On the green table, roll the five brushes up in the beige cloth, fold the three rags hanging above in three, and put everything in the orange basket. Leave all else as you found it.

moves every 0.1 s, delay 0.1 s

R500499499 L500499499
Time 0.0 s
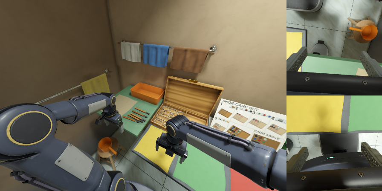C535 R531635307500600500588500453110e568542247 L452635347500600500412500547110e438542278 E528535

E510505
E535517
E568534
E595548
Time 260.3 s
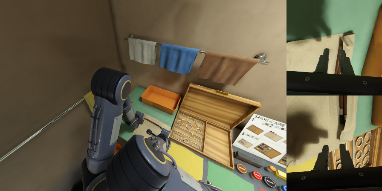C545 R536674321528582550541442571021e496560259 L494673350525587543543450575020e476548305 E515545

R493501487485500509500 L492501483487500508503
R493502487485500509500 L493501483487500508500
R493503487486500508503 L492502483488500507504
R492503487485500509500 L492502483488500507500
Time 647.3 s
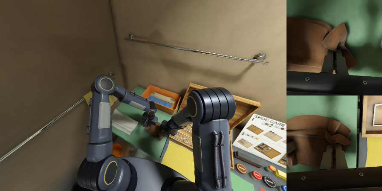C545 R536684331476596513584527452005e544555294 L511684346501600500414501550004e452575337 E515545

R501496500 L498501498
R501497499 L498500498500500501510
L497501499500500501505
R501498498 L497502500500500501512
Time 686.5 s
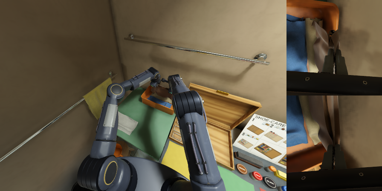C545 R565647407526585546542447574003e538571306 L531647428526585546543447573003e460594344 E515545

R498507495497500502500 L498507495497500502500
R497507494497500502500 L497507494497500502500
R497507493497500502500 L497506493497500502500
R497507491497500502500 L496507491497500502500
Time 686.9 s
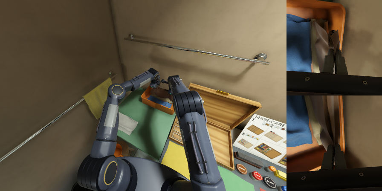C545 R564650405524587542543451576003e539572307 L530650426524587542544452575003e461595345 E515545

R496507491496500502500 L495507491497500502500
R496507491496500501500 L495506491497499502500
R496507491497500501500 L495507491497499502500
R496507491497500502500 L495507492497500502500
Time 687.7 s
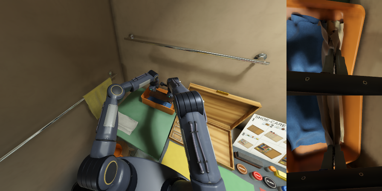C545 R560657399519593533546462580003e540572307 L526657420519593533546462580003e460595345 E515545

R497507492496500502500 L496507492496500503500
R497507491495500502500 L496507492496500502500
R496507492496500502500 L496507493496500502500
R496507492496500502500e500506504 L496507492496500503500
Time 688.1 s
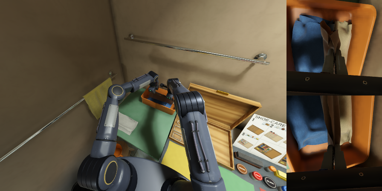C545 R559660396516595527547469582003e541573308 L525660417516595527547469582003e461596345 E515545

R497507491496500502500e499506504 L496506492496500503500
R497506492496500502500 L496505492496500502500
R498504494497500502500 L497503495
hold
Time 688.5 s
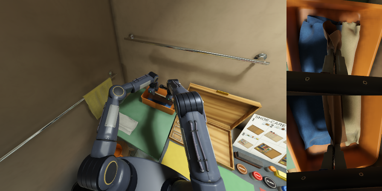C545 R557663394513597522548475584003e541574309 L523663414512597522548475584003e461598345 E515545

hold
hold
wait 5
R499503496499500500500 L498503496499500501500
R497507493497500501500 L497507493497500502500
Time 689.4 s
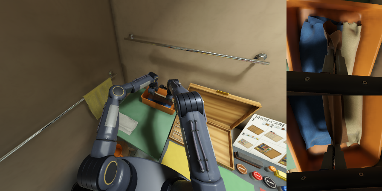C545 R557663393512597521548476584003e542575309 L523663414512597522548475584003e461598345 E515545

R497509492496500502500 L496509493496500503500
R497508493496500502500 L497508493497500502500
R497507493497500502500 L497507493497500502500
R497507493497500502500 L496507493497500502500
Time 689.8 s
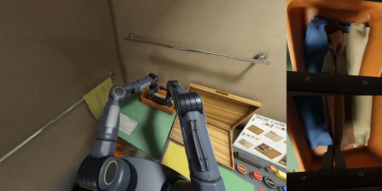C545 R555667391510598516549481585003e542576310 L522667412509598517549481585003e462599346 E515545

R497507493497500502500 L497507493497500502500
R497508493496500502500 L497507494497500502500e504511503
R498507493496500502500 L497506495496500502500e506511502
R498507494497500502500 L497507494496500502500
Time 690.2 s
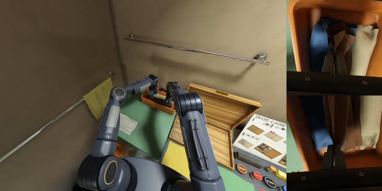C545 R554671389507599511549487586003e543577311 L520671409507599512550486586003e462601346 E515545

R498506494497500501500 L497506495498500502500
R498506494498500501500 L497506495498500502500
R498506495498500501500 L497506495498500502500
R499506495498500501500 L498505495498500501500
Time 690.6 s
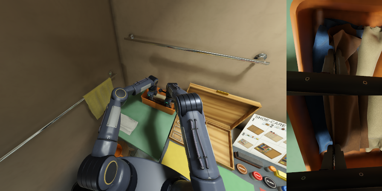C545 R553674387505600508550491586003e544579312 L519674408504600508550491586003e463603346 E515545

R499506495498500501500 L498505496498500501500
R498505495498500501500 L498505496498500501500
R499505495497500501500 L498505496498500502500
R499505495497500501500 L498505496498500502500
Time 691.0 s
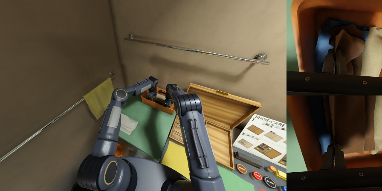C545 R552676385503600505550494587003e544580313 L519676406503600505550494586003e464605347 E515545

R499505495498500501500 L498505496498500501500
R499505496498500501500 L498504496498500501500
R499504496498500501500 L498504496498500502500
R499504496498500501500 L498504497498500502500
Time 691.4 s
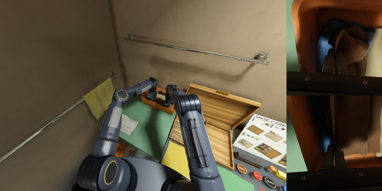C545 R552679384501600502550498587003e545582314 L518679405501600502550498586003e465606347 E515545

hold
hold
hold
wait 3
R501501498499500500510 L500500499500500500510
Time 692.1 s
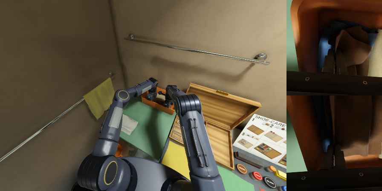C545 R551679384501600501550499587003e545583314 L518680405500600501550500586003e466607347 E515545

R501501498499500500506 L500501498500500500506
R500502499 L499501498
hold
hold
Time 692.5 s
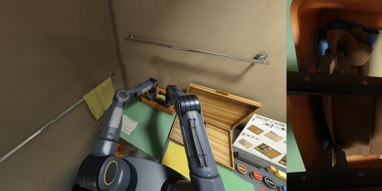C545 R551680384501600500550500587007e545584314 L517680405500600501550500587012e465608347 E515545

hold
hold
R500499499501500500504 L501500499500500500504
L500500498
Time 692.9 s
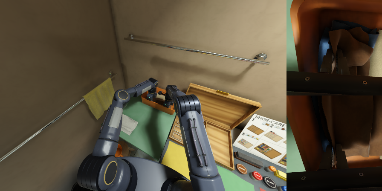C545 R551680384501600500550500587007e545584315 L517680405500600501550500586008e465607347 E515545

R500499498
hold
hold
hold
R501499499500500500504 L500499499500500500504
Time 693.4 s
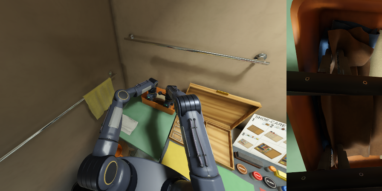C545 R551680383501600500550499587011e545583314 L517680405500600500550500587012e465608347 E515545

hold
L500499498
R500499498
R499498498 L499497498
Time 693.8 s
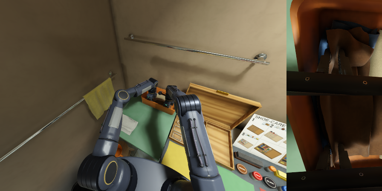C545 R551680383501600500550499587015e545583314 L517680405500600500550500586016e465608347 E515545

R499495499 L499495497
R500493499 L499493497
R500492498 L499492497
R500492498 L500492498
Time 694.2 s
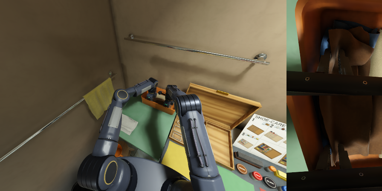C545 R551679383501600500550499587015e545582314 L517679404500600500550500587016e464606347 E515545

R500491498 L500491497
R500491499 L500490497
R500490499 L499489498
R499489499 L499489498
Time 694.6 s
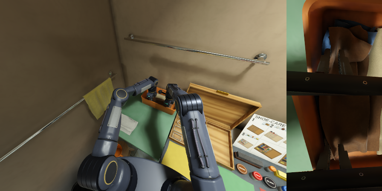C545 R551675383501600500550499587015e545580313 L517676404500600500550500587016e464604347 E515545

R500487498 L500488498
R500486498 L500486498
R500486499 L500486499
R500486499500500500503 L499486498500500500503
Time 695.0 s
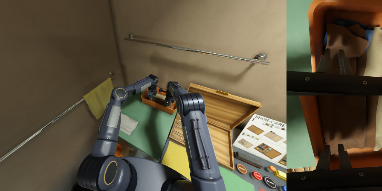C545 R551670383501600500550499587015e545578311 L517671403500600500550500587016e463601346 E515545

R500486498 L499486498
R500486498500500500504 L500486497500500500504
R499486498 L499486497e500498500
R498487498500500500504 L498486497500500500503
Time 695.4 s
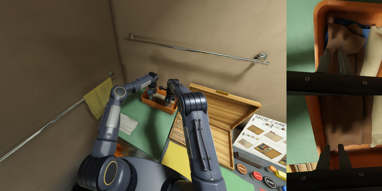C545 R551665383501600500550499587018e546575310 L516665403500600500550500587018e463598345 E515545

R498487498e497498498 L497486498
R498486497e497497498 L498486498
R497485497e498497498 L497486497
R498487497e499497498 L497487497
